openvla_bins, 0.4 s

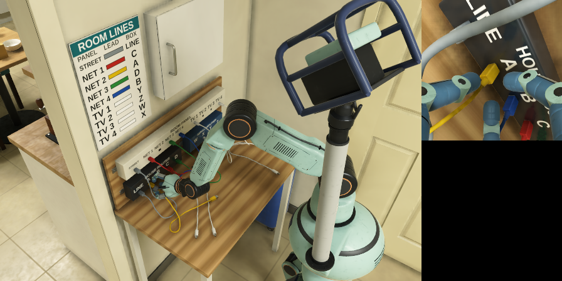R -225 187 1501, -69 6 72, 31 -88 36, 27, tips 0 -21 147, 19 11 147, -19 11 147. Base. Camera 1200, -1 -76 -64

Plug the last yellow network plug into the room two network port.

141 125 113 128 128 128 49 128 128 128 128 128 128 128 128 128 128 128 128
